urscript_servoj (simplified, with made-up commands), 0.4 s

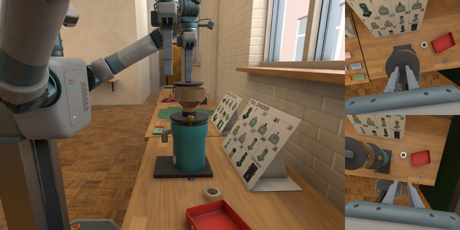R joints 131 40 -97 106 125 -101 67, 493 -206 428, -1 -1 -100, 0 -100 1, 34. L joints 118 16 -89 87 -64 100 -106, 567 17 390, 0 0 -100, 1 -100 0, 22. Torso joints 609. Base. Camera 508 -823 449, -1 97 -24, 100 0 -2
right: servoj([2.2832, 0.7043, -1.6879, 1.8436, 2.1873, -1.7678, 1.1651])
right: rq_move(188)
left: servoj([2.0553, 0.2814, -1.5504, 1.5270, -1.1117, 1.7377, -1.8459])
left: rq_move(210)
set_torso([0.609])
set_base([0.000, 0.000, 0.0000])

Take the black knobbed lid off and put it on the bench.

right: servoj([2.2428, 0.4978, -1.6983, 1.6763, 2.1712, -1.7110, 1.1798])
left: servoj([2.0917, 0.5153, -1.5257, 1.7359, -1.0682, 1.7815, -1.8502])
left: rq_move(227)
set_base([0.000, 0.000, 0.0001])
